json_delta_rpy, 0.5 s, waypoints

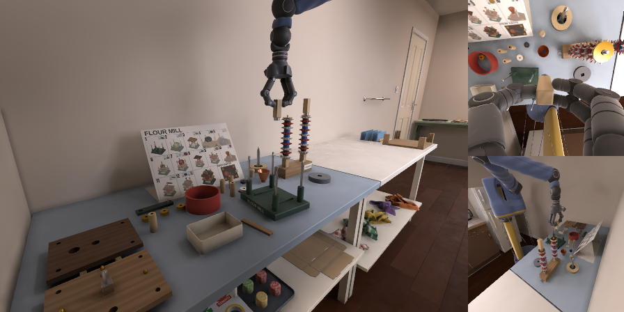R 247 -837 349, 0 1 -100, -96 -30 0, 21, tips 0 -24 158, 15 19 160, -15 19 160. Base. Camera 608 9 376, -19 -95 -25, -98 20 -1

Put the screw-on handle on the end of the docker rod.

{"arm": {"position": {"x": -101.9, "y": -98.7, "z": 66.5}, "rotation": {"roll": 0.0, "pitch": 0.3, "yaw": 13.4}, "grip": 0.04, "thumb": {"thumb_x": 0.0, "thumb_y": 7.0, "thumb_z": -2.7}, "index": {"index_x": 0.0, "index_y": -6.6, "index_z": -2.6}, "middle": {"middle_x": 0.0, "middle_y": -5.1, "middle_z": -2.1}}, "base": {"forward": 0.1, "left": 0.0, "turn_left": 0.0}}
